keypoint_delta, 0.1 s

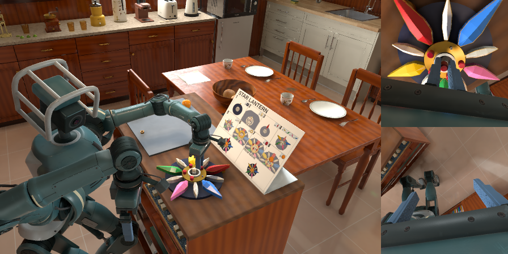R -133 632 529, 0 100 0, -1 0 -100, 110. L 58 830 974, 1 100 1, -43 1 -90, 15. Base. Camera 911, 1 55 83, 100 -2 0

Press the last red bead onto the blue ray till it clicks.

R500500500 L514505482505500515496500486 B500500500
